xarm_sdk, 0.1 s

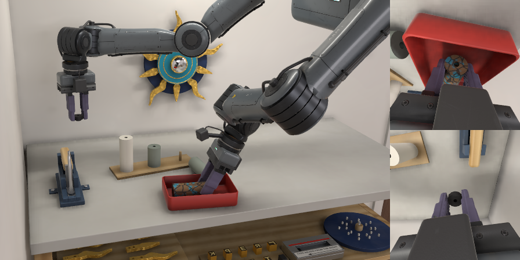R 600 -350 162, 0 0 -100, 99 17 0, 25. L 312 -80 30, 45 -5 -89, 12 99 0, 37. Base. Camera 717 964 609, -31 -88 -35, -95 32 3
right.set_servo_cartesian([599.8, -349.7, 161.8, -180.0, 0.2, 99.5])
right.set_gripper_position(228)
left.set_servo_cartesian([312.4, -80.1, 29.8, 179.9, 26.8, 172.9])
left.set_gripper_position(330)
base.move(0.0, 0.0, 0.0)

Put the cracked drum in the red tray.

right.set_servo_cartesian([600.0, -349.8, 162.0, -180.0, 0.2, 99.5])
right.set_gripper_position(88)
left.set_servo_cartesian([311.8, -80.8, 29.6, 180.0, 26.9, 172.8])
left.set_gripper_position(511)
base.move(0.1, 0.0, 0.0)
